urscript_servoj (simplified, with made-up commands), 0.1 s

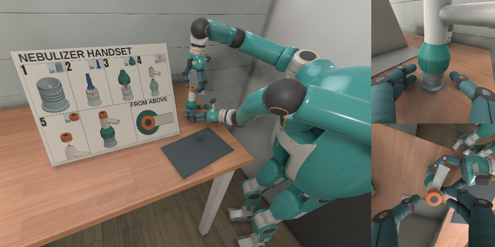R joints 87 69 -57 95 99 -99 -82, 484 -260 151, 4 6 -100, -63 78 2, 49, tips 0 -33 145, 12 33 147, -12 33 147. L joints 116 -1 -120 91 6 -64 -129, 474 -251 26, 77 -58 -25, -60 -80 0, 62, tips 0 40 146, 12 -39 147, -12 -39 147. Torso joints 481. Base. Camera 606 421 520, -12 -75 -65, -99 10 7
right: servoj([1.5216, 1.2098, -0.9872, 1.6634, 1.7219, -1.7320, -1.4281])
right: rq_move(155)
right: set_thumb([0.000, -0.033, 0.145])
right: set_index([0.012, 0.033, 0.147])
right: set_middle([-0.012, 0.033, 0.147])
left: servoj([2.0201, -0.0233, -2.1019, 1.5803, 0.1068, -1.1255, -2.2602])
left: rq_move(130)
left: set_thumb([0.000, 0.040, 0.146])
left: set_index([0.012, -0.039, 0.147])
left: set_middle([-0.012, -0.039, 0.147])
set_torso([0.481])
set_base([0.000, 0.000, 0.0000])

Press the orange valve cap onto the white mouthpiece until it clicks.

right: servoj([1.5207, 1.2093, -0.9876, 1.6628, 1.7217, -1.7316, -1.4285])
right: rq_move(154)
right: set_thumb([0.000, -0.033, 0.146])
right: set_middle([-0.012, 0.034, 0.147])
left: rq_move(128)
left: set_middle([-0.012, -0.040, 0.147])
